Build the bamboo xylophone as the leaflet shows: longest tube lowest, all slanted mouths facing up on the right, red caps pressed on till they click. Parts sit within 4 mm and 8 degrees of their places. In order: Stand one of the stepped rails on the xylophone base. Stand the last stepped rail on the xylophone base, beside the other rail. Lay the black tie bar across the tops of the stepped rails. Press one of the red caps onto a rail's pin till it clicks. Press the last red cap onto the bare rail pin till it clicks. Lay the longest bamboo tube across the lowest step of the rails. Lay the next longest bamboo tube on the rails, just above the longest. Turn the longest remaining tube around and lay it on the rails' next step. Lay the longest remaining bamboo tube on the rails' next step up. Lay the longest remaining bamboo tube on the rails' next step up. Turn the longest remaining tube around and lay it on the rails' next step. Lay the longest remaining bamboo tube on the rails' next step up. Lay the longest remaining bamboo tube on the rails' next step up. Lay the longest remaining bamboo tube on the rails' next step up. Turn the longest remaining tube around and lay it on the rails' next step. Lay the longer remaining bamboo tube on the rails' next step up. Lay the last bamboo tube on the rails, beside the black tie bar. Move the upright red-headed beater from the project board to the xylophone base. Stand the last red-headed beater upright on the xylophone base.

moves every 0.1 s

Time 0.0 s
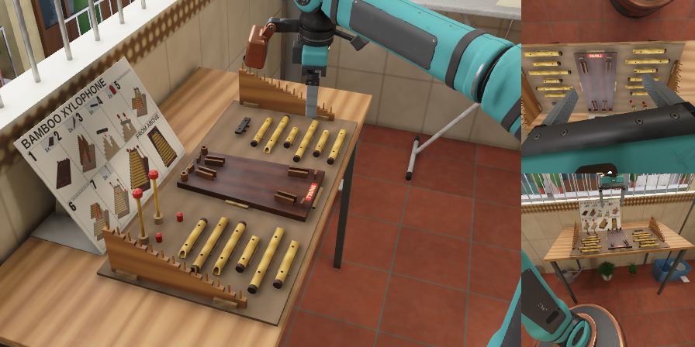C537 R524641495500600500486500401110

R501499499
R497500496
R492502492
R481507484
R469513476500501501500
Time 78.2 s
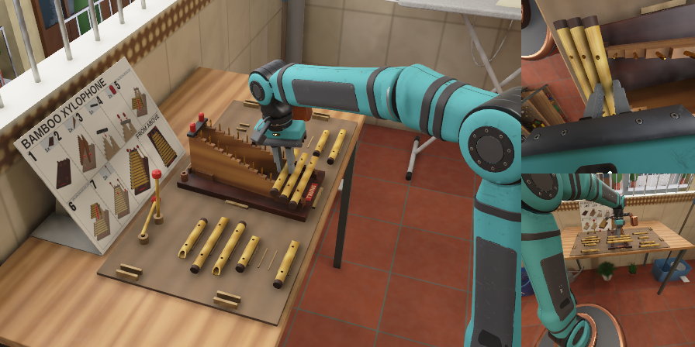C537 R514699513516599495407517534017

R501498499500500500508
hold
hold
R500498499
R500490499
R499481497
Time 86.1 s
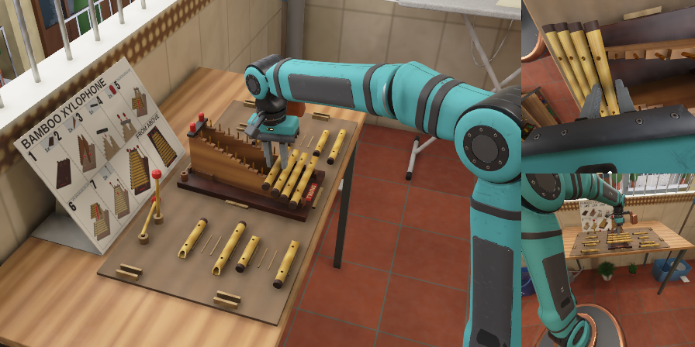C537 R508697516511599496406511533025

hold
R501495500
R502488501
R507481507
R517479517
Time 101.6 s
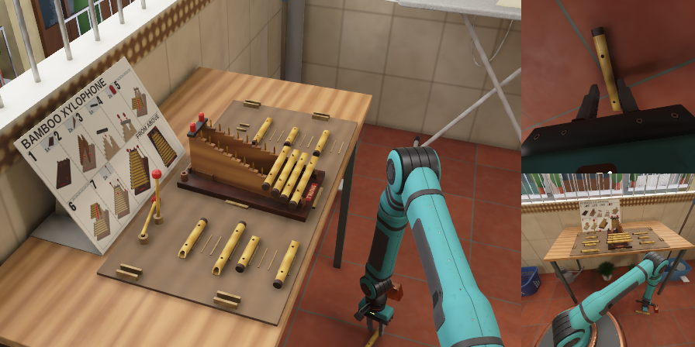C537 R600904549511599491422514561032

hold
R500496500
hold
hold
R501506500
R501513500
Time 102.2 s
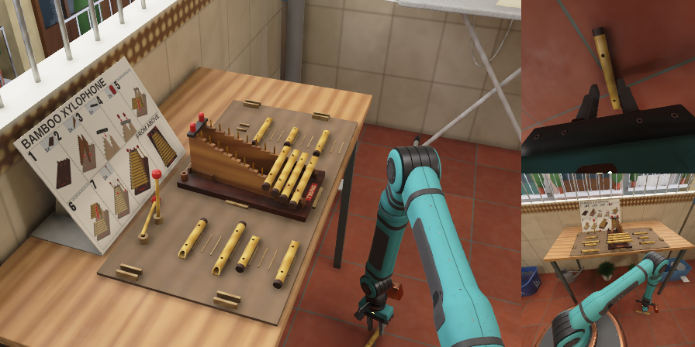C537 R600904549511599491422514561032

R501518499
R500517499
R500512499
R500507500
R500503500
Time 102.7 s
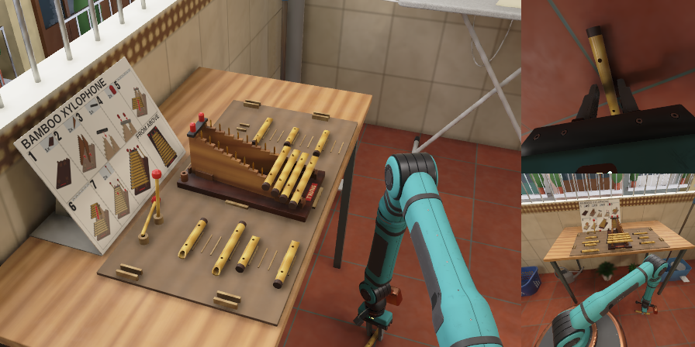C537 R601911549511599491422514560032

hold
hold
R500499500500500500468
hold
hold
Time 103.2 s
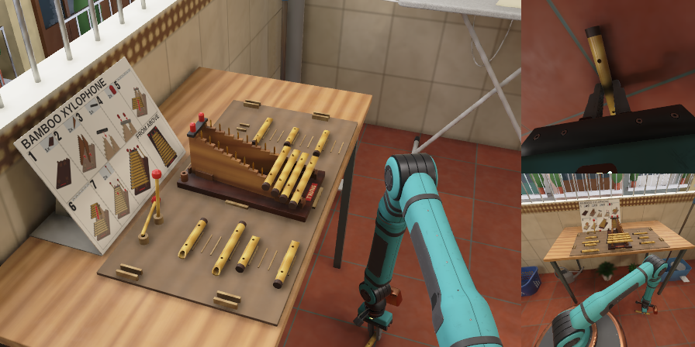C537 R601911549512599491422515561017

hold
R500497500
R500490500
R500480500
R500464500
R500450499
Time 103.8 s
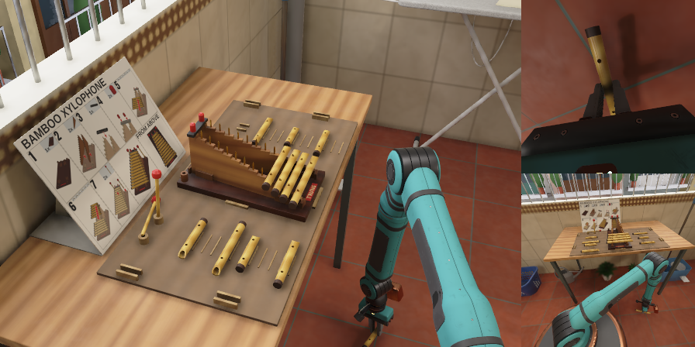C537 R600902549511599492422514561017

R500440499
R500437499
R501437499
R501436498
R501436497
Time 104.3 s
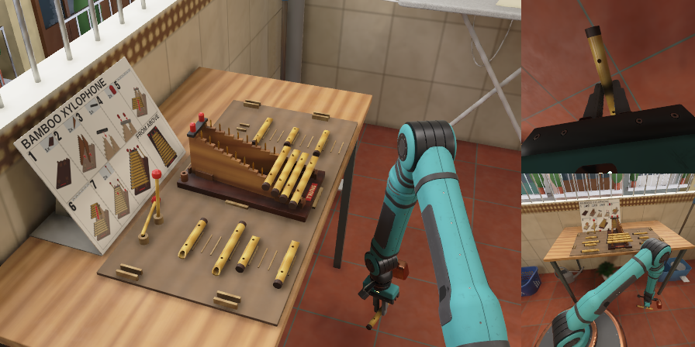C537 R601876549511599492422514561017

R501436497
R501437497
R501437497
R501436497
R501436497
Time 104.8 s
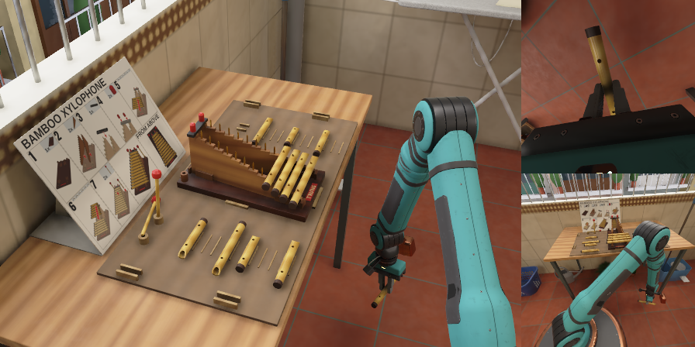C537 R601843547511599492422514561017

R501436496
R501437496
R501437497
R502437497
R502437496
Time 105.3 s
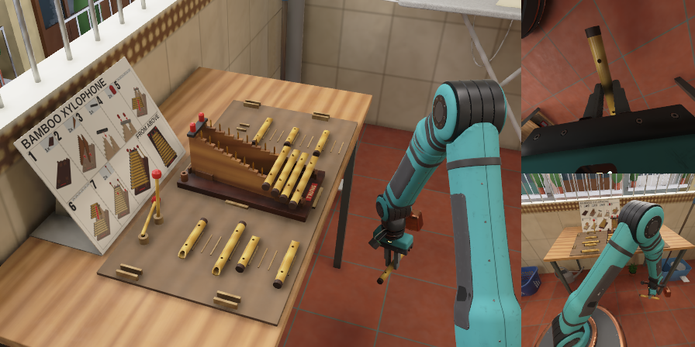C537 R601814546511599492422514561017

R501436496500499500500
R501436497500498500500
R501436497500498500500
R502437497499497500500
R502437496499497500500
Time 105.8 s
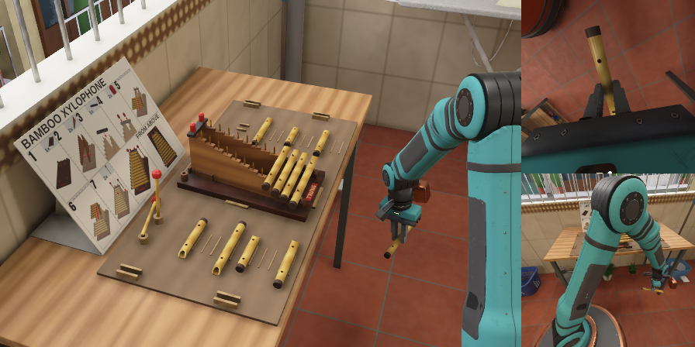C537 R602784544512599492420514558017

R502437496500497500500
R501437496500497500500
R501436496500496500500
R501436497499496500500
R502436497500497500500
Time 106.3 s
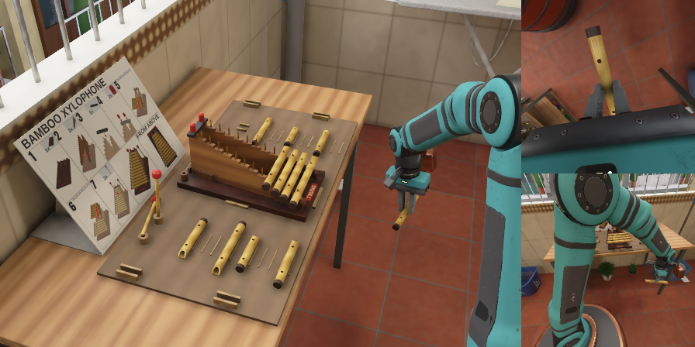C537 R602754543512599493416514553017

R502437496500497500500
R502437496500496500500
R501437496499496500500
R501437497499496500500
R500437496500497500500
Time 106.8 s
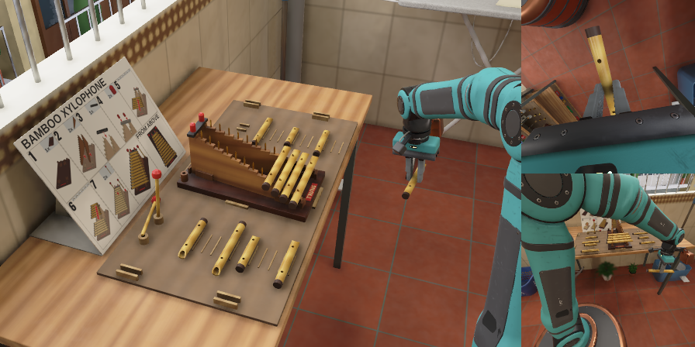C537 R603725541513599493413514548017

R497437495500497500500
R493437494500497500500
R488439493500496500500
R483441492500496500500
R475444490500497500500
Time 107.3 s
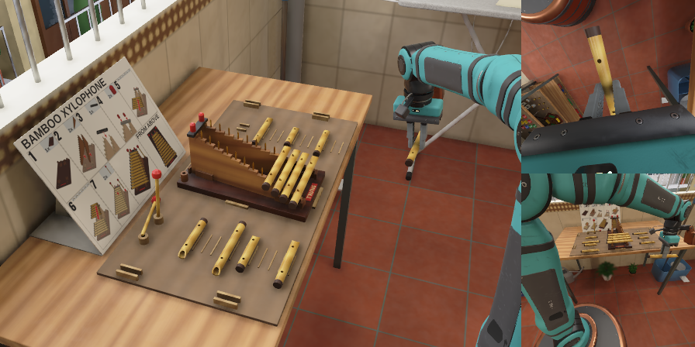C537 R597696539513599495411514543017

R467449489499497501500
R459457487499497501500
R452465486499496501500
R446475485500496500500
R443483485500496500500
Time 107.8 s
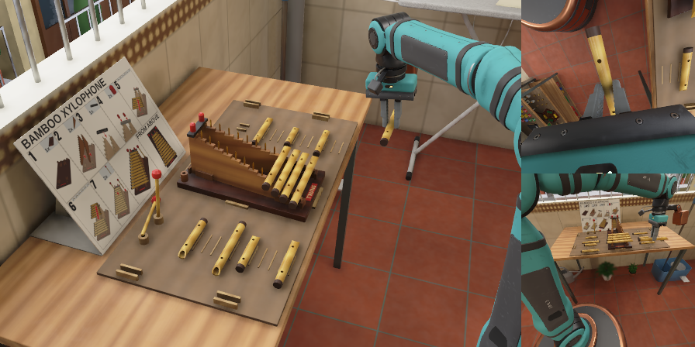C537 R575679533514599495408515538017

R441491485
R440496485500498501500
R440499485500498501500
R440501485500498501500
R439501486
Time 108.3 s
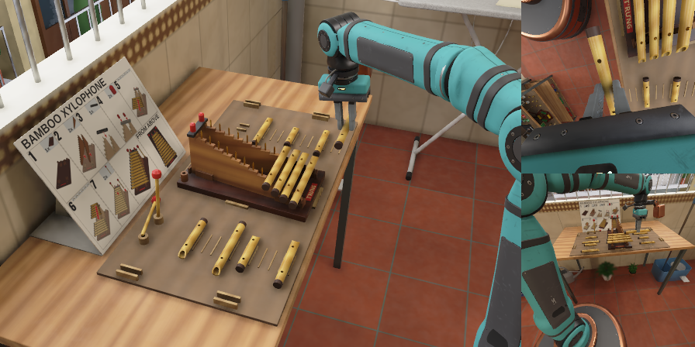C537 R547678527514599496407515534017

R439501486499499501500
R439500485
R439502485
R439503485
R441507486
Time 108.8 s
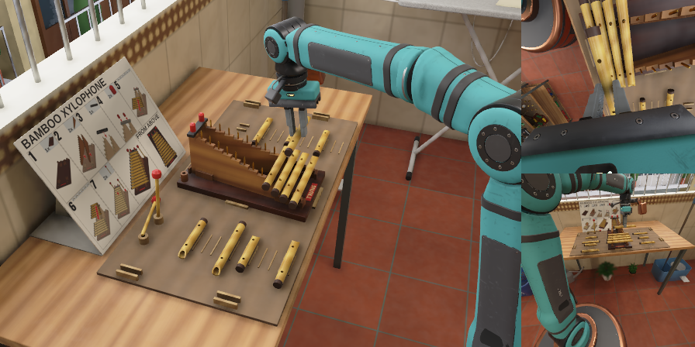C537 R520678521514599495407515533017

R448513487
R457519489
R473521493
R487519496
R496514498
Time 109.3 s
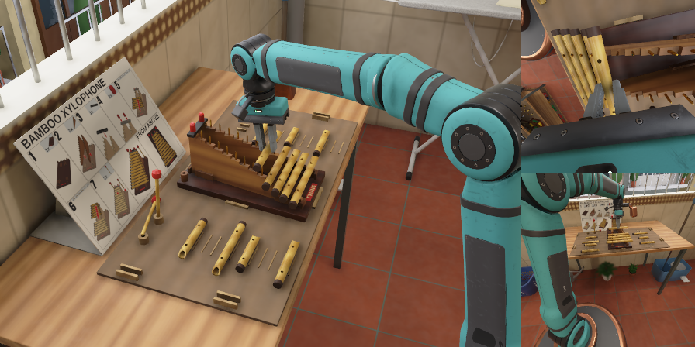C537 R502687518514599495407514533017

R500508499
hold
R501500499
hold
hold
hold
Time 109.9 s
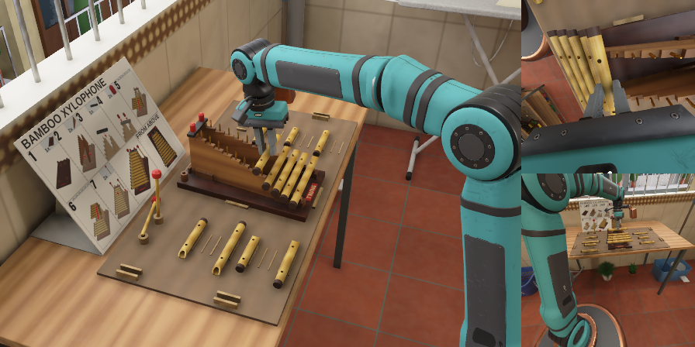C537 R502689517513599495407514533017

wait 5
R502500499501500501500
R502501499501500502500
R502503499
R501505499
R501508499
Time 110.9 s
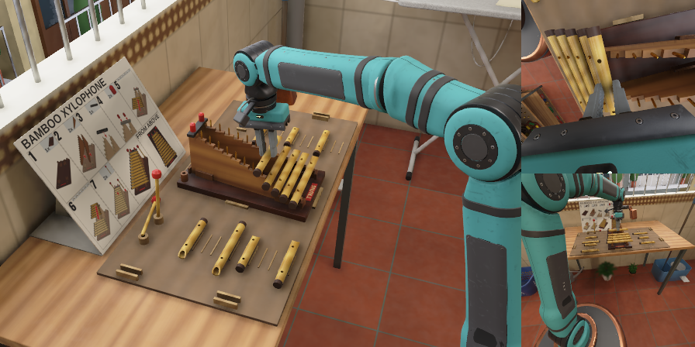C537 R503690517512599496407512533017

R501509499
R501508499
R501507499
R501504499
R501503499
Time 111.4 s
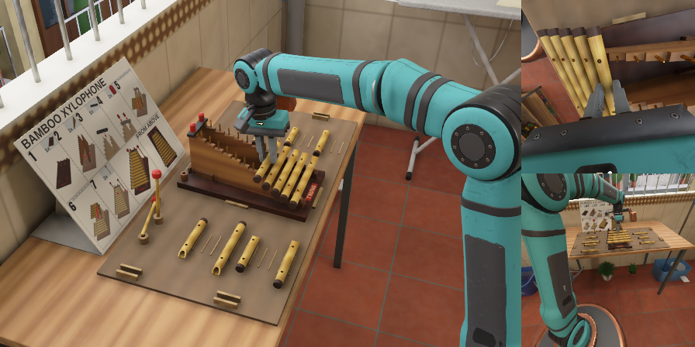C537 R503695517512599496407513533017

hold
hold
hold
R500498499500500501510
R500498499500500501508
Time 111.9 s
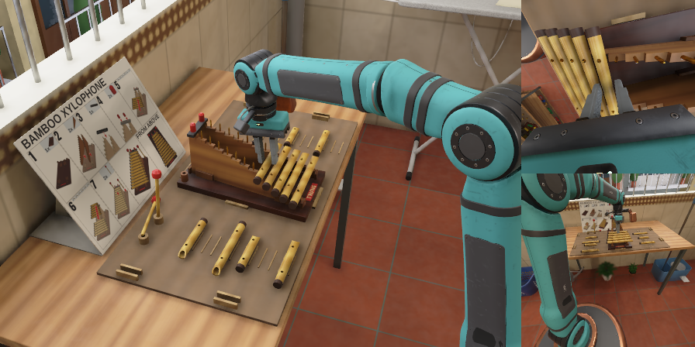C537 R503695517511599496407512533027

hold
hold
R501497499
R501490498
R500481496
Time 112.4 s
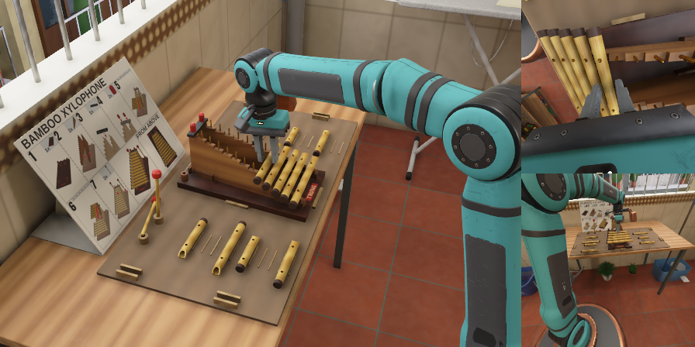C537 R503693517511599496407512533025

R497472488
R493468477
R488476462501500502500
R483488450501500504507
R480501443502500507500
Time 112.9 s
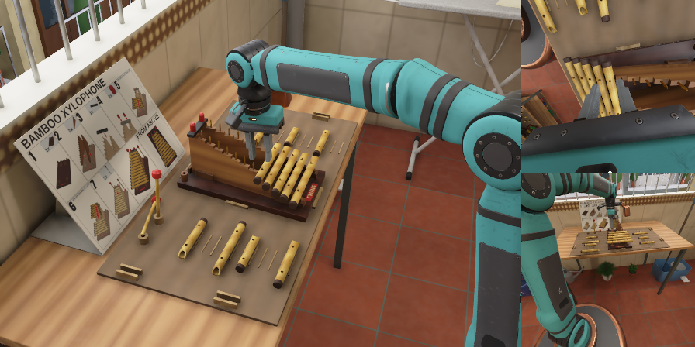C537 R497684502508600497406508534032

R478510442503500509500
R478515442504500511500
R478517442504500512500
R479519442503500512500
R480522444503500510500
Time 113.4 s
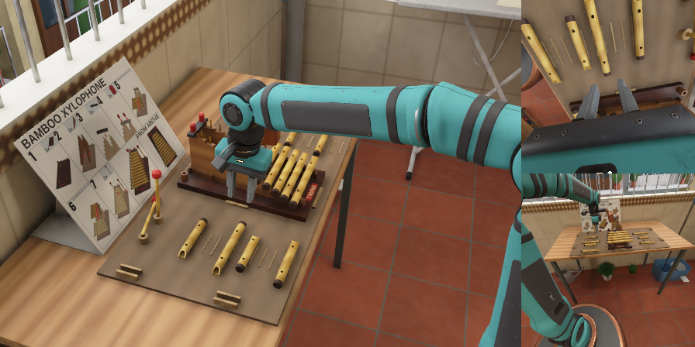C537 R486692476491600504406491534032

R482525450502500507500
R485526457
R490524470
R495520482
R498514492
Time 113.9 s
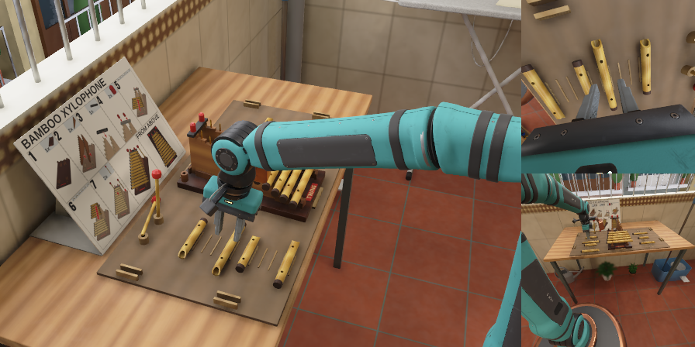C537 R480702461487599505407486533032

R500509497
hold
R501501500
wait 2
R501499499
R501500499
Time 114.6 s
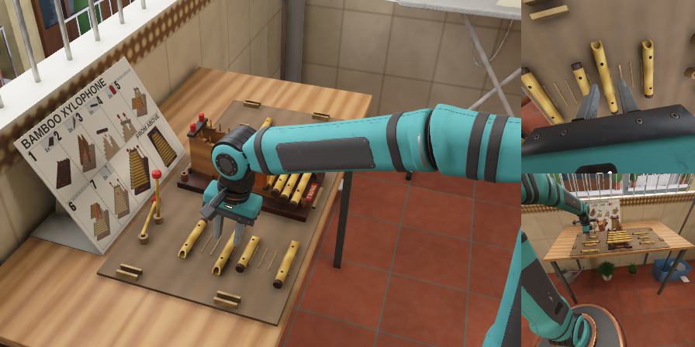C537 R480705460487599505407486533032

R501507499
R500514499
R500518499
R500517499
R501513499
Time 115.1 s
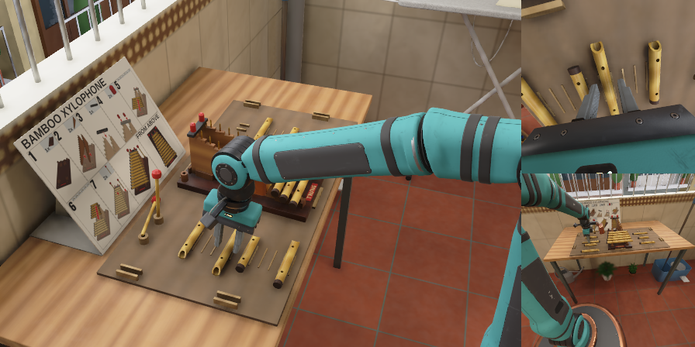C537 R480712460487599505407486533032

R501508499
hold
R501500499
hold
R500499500500500500468
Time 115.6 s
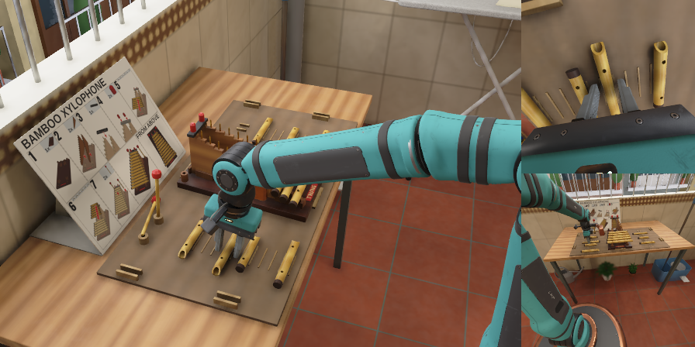C537 R480714460487599505407486533032

hold
hold
hold
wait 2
R501490500
R502481501
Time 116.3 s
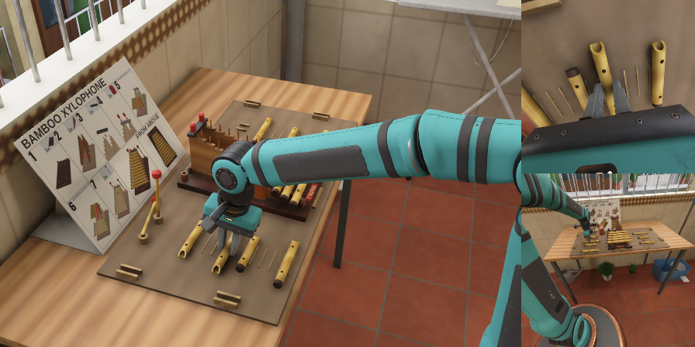C537 R480712460487599505407486533017

R503471507500499500500
R505468514500496500500
R506470520500489500500
R506475522500479500500
R506479524500466500500
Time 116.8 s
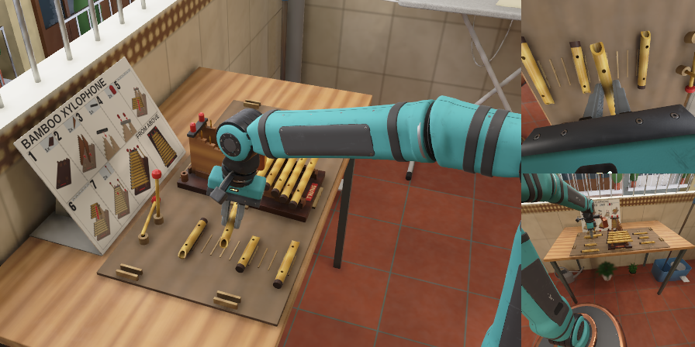C537 R482700468486599502402486515017

R507482525500456500500
R508484525501450500500
R509485525501448500500
R509486526500446500500
R509487527500444500500
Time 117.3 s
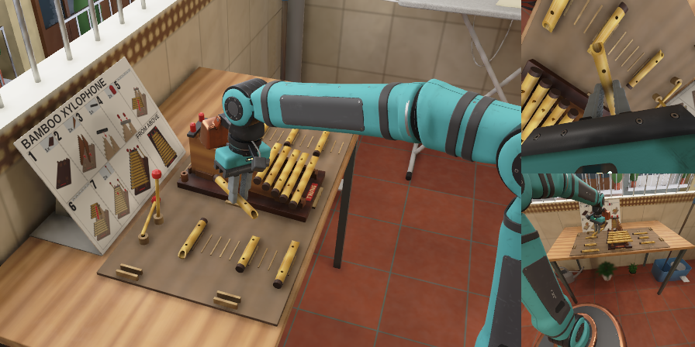C537 R486693481489599491423486437017

R509487528500443500500
R510488528500443500500
R511488529500444500500
R511488529500444500500
R510488530500444500500
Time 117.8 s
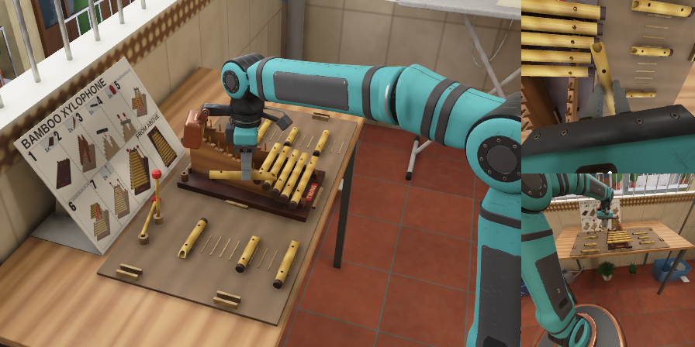C537 R490687495500599486505486401017

R510488530500443499500
R510489530500443499500
R510489531500444500500
R510490531500449500500
R509491532501455500500
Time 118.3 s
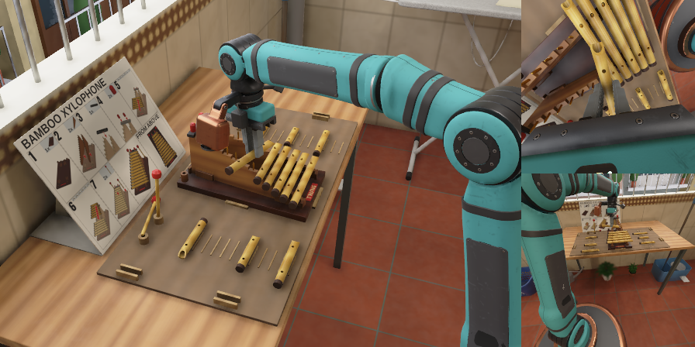C537 R495683509511599491580486442017

R509495532501466499500
R509498531500477499500
R508504525500488499500
R505509517
R503510509
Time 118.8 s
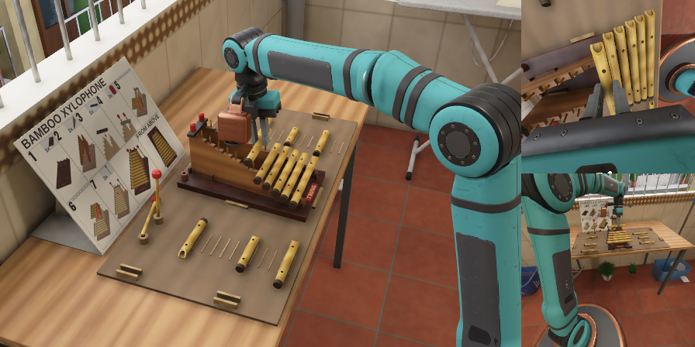C537 R498685522514599495593486467017

R502507503
R501504500
hold
hold
hold
R501500499
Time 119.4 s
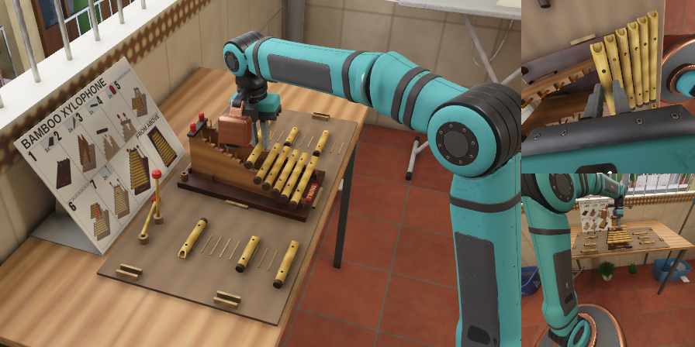C537 R498687522514599495593486467017

R501501499500500499500
R501504499
R501506499
R501508499
R501508499
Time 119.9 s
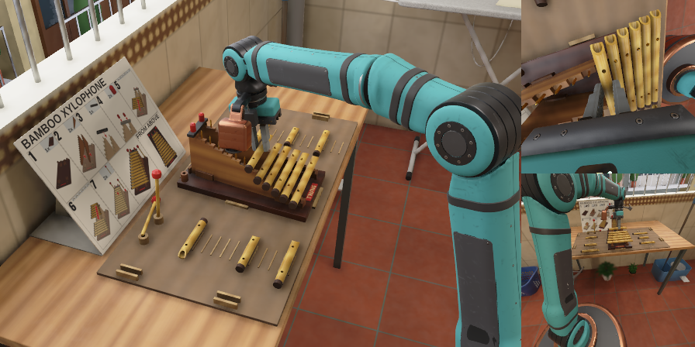C537 R498690522515599495593485467017

R501508499
R501507499
R501505499
R501503499
hold
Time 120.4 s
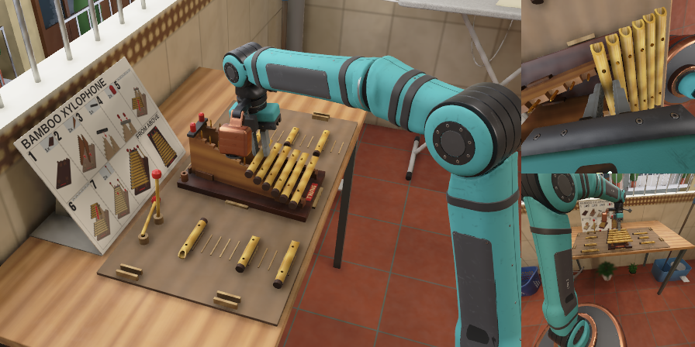C537 R498693522515599495593485467017

hold
hold
R500498499500500500510
R500498499500500500508
hold
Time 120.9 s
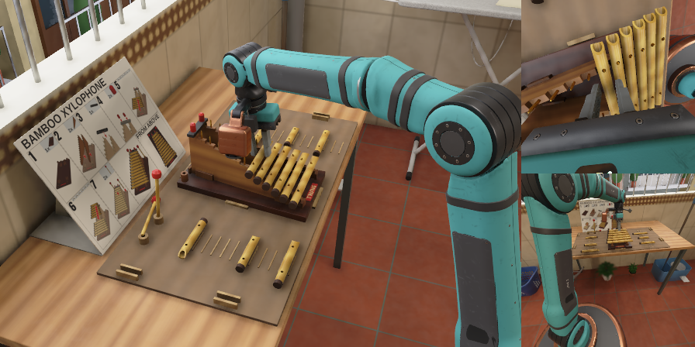C537 R498693522515599495593485467025

hold
R501497499
R501490499
R501481501
R501472510
R501468522
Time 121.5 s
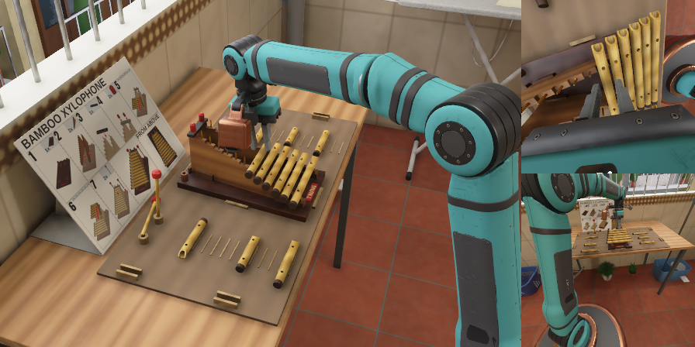C537 R498687523515599495593485467025

R501476539
R502487552500500500507
R502501560
R502509562
R502515561
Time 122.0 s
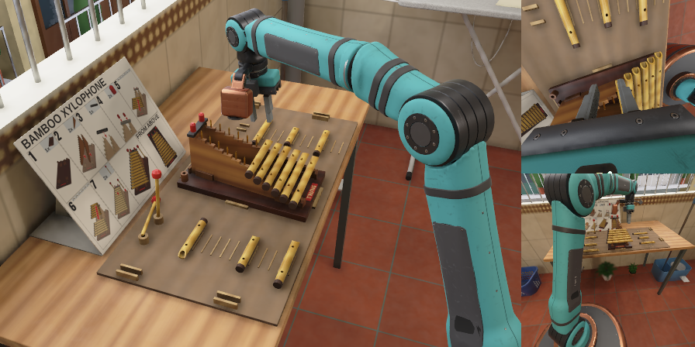C537 R499683547514599494593485467032

R502517560501500501500
R501521558
R501524556
R501530548
R501532539
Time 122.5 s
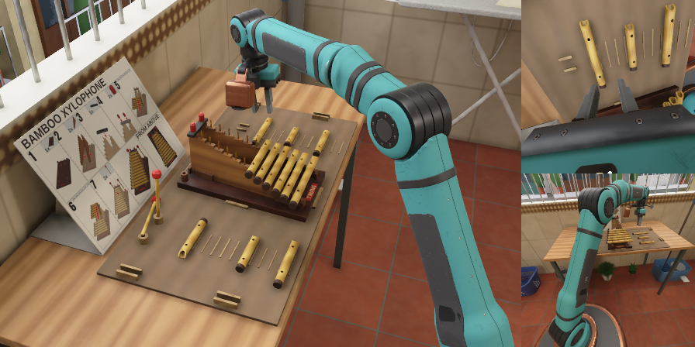C537 R500694574513599494593485467032

R501528523
R501522512
R501514503
R501509500
hold
